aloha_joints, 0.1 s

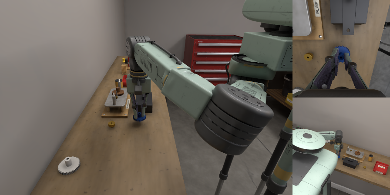R joints -61 100 73 125 -109 -98 23, 595 -22 57, 0 0 -100, -100 0 0, 14. Torso joints 610. Base. Camera 570 534 406, 0 -89 -46, -100 0 1
[-1.067, 1.754, 1.271, 2.186, -1.897, -1.703, 0.403, 0.11, 0.610, 0.000, 0.000, 0.000]

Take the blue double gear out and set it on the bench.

[-1.067, 1.751, 1.275, 2.187, -1.893, -1.702, 0.402, 0.07, 0.610, 0.000, 0.000, 0.000]
